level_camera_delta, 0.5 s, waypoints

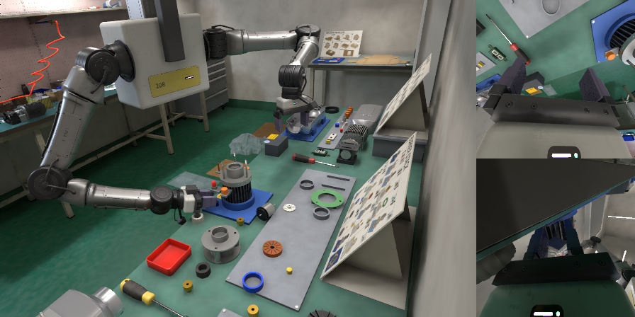R -144 601 894, 91 25 32, -34 0 94, 31. L 160 404 1037, 0 100 0, -93 0 -37, 94. Base. Camera 637, -4 45 89, 100 8 0

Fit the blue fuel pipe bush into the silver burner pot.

R511503503501500501500 L500500500 B500500500
